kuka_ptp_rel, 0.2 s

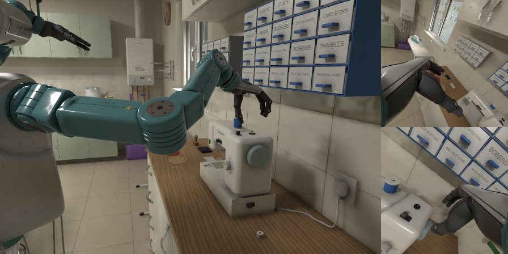R joints 56 80 -26 95 48 -77 52, 504 -600 359, 29 -10 -95, 68 -68 28, 65, tips 15 7 125, 21 87 126, 4 86 125. L joints 131 38 -63 122 -99 90 -35, 381 43 601, 40 -79 -47, -87 -49 9, 96, tips 15 12 123, 21 -106 124, 4 -106 125. Torso joints 372. Camera -305 -847 503, 84 50 -21, 51 -86 0

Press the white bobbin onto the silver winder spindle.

R: PTP_REL {A1 -7.07, A2 12.99, A3 -3.70, A4 2.39, A5 8.37, A6 9.55, A7 8.94}
R: GRIP(64.6)
L: PTP_REL {A1 -0.12, A2 0.12, A3 -0.02, A4 0.09, A5 -0.05, A6 -0.07, A7 -0.02}
